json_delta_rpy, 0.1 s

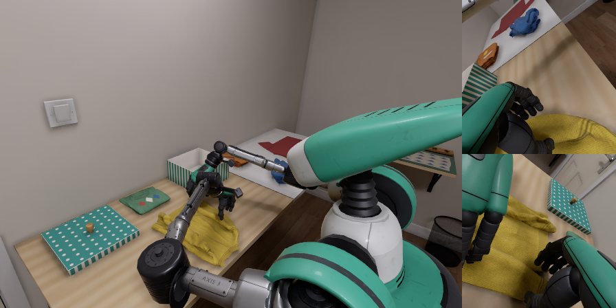R 670 -134 56, 0 0 -100, 25 97 0, 43, tips 15 18 124, 21 76 125, 4 75 125, -12 76 122, -28 78 109. L 521 -114 57, 1 -1 -100, -17 99 -1, 45, tips 15 -17 124, 21 -77 125, 4 -77 125, -13 -77 121, -27 -79 109. Base. Camera 52 498 648, 55 -73 -41, -79 -61 5

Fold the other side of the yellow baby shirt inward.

{"right": {"position": {"x": 0.3, "y": -0.2, "z": -3.3}, "rotation": {"roll": 0.0, "pitch": 0.0, "yaw": 0.2}}, "left": {"position": {"x": 0.1, "y": -0.4, "z": -3.2}, "rotation": {"roll": -0.2, "pitch": 0.2, "yaw": -0.7}}}
